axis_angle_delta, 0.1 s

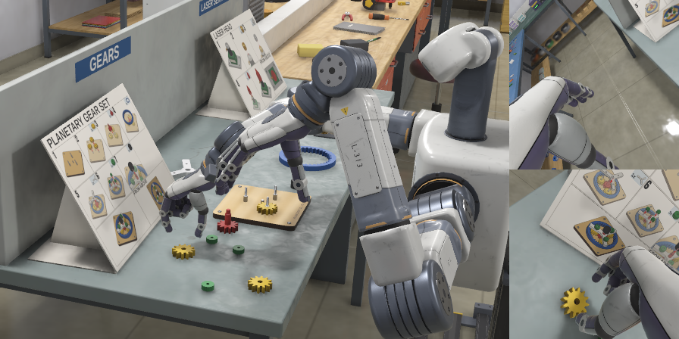R 582 88 60, -1 0 -100, 100 0 -1, 31, tips 15 15 124, 15 79 125, 6 44 74, -10 40 66, -22 39 60. L 322 457 339, 0 0 -100, -100 0 0, 96, tips 15 12 123, 21 -106 124, 4 -106 125, -13 -107 122, -28 -104 102. Camera 42 1581 828, 24 -90 -37, -96 -27 5

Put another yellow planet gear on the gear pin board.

right position: 0.0 0.0 -0.9; rotation: -0.53 -0.47 -0.71 0.7; gripper: 3.1; thumb: 0.0 0.0 0.0; index: 0.0 0.1 0.0; middle: 0.0 0.0 0.0; ring: 0.0 0.0 0.0; little: 0.0 0.0 -0.1
left position: 0.0 0.0 0.0
